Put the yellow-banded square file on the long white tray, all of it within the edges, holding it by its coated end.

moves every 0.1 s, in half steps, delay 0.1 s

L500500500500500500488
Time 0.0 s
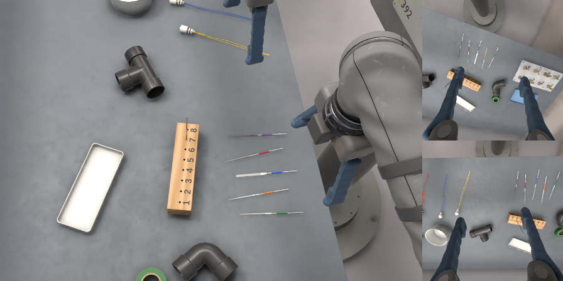C566 R527681388500600500529500404124e518635469 L554671317500600500529500404124e592631247

L489504505502496496500
L469508512507490493476
L443516523514482485500
L421524530518476480475
L407534535520472476500
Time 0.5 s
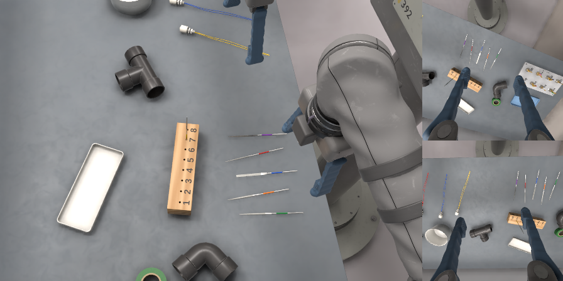C566 R527681388500600500529500404124e518635469 L547673320507600506537504407088e586634250

L397542537522470475488
L392552538523468474500
L388556538525468476488e435558554
L390562537525468476500e439562559
L391564536525468476488e441560563
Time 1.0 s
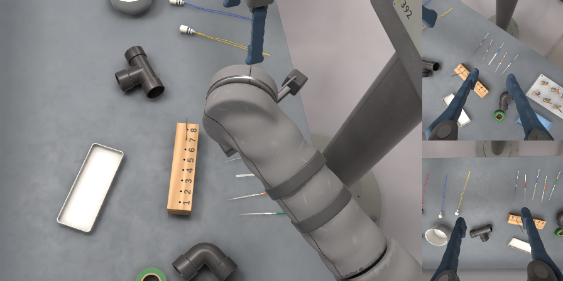C566 R527681388500600500529500404124e518635468 L528682327521595523555508417064e576641258

L396568536525468476500e445556565
L402568534523468474488e447554568
L410570535523468474500
L419568534522466475500
L429568534523466477500
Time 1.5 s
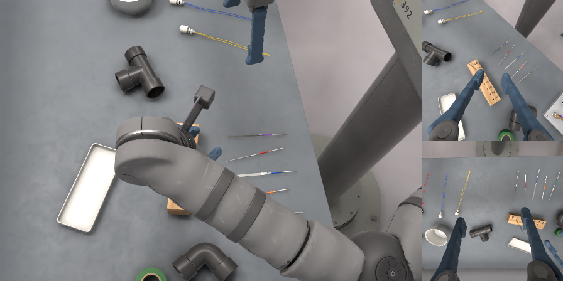C566 R527681388500600500529500404124e518635468 L506696335532583546575507434040e562654275

L442566535523466477500
L457562532523468477500
L470552530521472478500
L484542526518476480500
L493532522514480485500
